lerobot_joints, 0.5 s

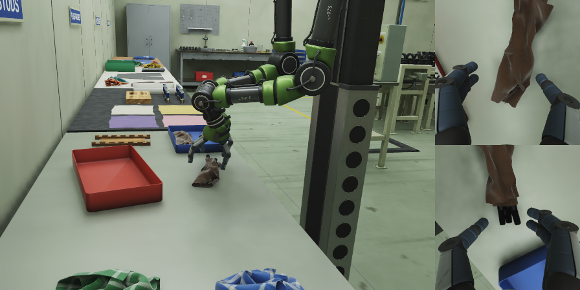R joints -9 -14 93 23 -103 25, 332 -126 869, 19 12 -97, 93 -34 14, 66, tips 0 -42 145, 12 41 147, -12 40 147. L joints -27 -1 82 15 -105 13, 385 19 878, 20 -21 -96, -95 18 -24, 100, tips 0 59 146, 12 -58 147, -12 -58 147. Torso joints 830. Base. Camera 637 1257 1316, -22 -93 -29, -98 21 4
{"right_j1.pos": -9.1, "right_j2.pos": -13.5, "right_j3.pos": 92.5, "right_j4.pos": 23.0, "right_j5.pos": -103.3, "right_j6.pos": 25.5, "right_grip.pos": 52, "right_thumb_x.pos": 0.0, "right_thumb_y.pos": -42.1, "right_thumb_z.pos": 145.2, "right_index_x.pos": 11.5, "right_index_y.pos": 40.9, "right_index_z.pos": 146.9, "right_middle_x.pos": -11.5, "right_middle_y.pos": 40.4, "right_middle_z.pos": 147.1, "left_j1.pos": -27.1, "left_j2.pos": -0.6, "left_j3.pos": 82.1, "left_j4.pos": 15.0, "left_j5.pos": -104.5, "left_j6.pos": 12.8, "left_grip.pos": 79, "left_thumb_x.pos": 0.0, "left_thumb_y.pos": 58.9, "left_thumb_z.pos": 145.9, "left_index_x.pos": 11.5, "left_index_y.pos": -57.8, "left_index_z.pos": 146.8, "left_middle_x.pos": -11.5, "left_middle_y.pos": -58.0, "left_middle_z.pos": 146.8, "t1.pos": 830.3, "forward.pos": 0.0, "left.pos": 0.0, "turn_left.pos": 0.0}

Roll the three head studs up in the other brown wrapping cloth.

{"right_j1.pos": -8.4, "right_j2.pos": -11.6, "right_j3.pos": 88.3, "right_j4.pos": 23.5, "right_j5.pos": -103.1, "right_j6.pos": 25.1, "right_grip.pos": 52, "right_thumb_x.pos": 0.0, "right_thumb_y.pos": -42.2, "right_thumb_z.pos": 145.1, "right_index_x.pos": 11.5, "right_index_y.pos": 41.3, "right_index_z.pos": 147.0, "right_middle_x.pos": -11.5, "right_middle_y.pos": 40.8, "right_middle_z.pos": 147.1, "left_j1.pos": -26.3, "left_j2.pos": 2.7, "left_j3.pos": 74.7, "left_j4.pos": 15.3, "left_j5.pos": -104.4, "left_j6.pos": 10.2, "left_grip.pos": 80, "left_thumb_x.pos": 0.0, "left_thumb_y.pos": 59.2, "left_thumb_z.pos": 145.9, "left_index_x.pos": 11.5, "left_index_y.pos": -58.2, "left_index_z.pos": 146.8, "left_middle_x.pos": -11.5, "left_middle_y.pos": -58.4, "left_middle_z.pos": 146.7, "t1.pos": 830.3, "forward.pos": 0.1, "left.pos": -0.1, "turn_left.pos": 0.0}
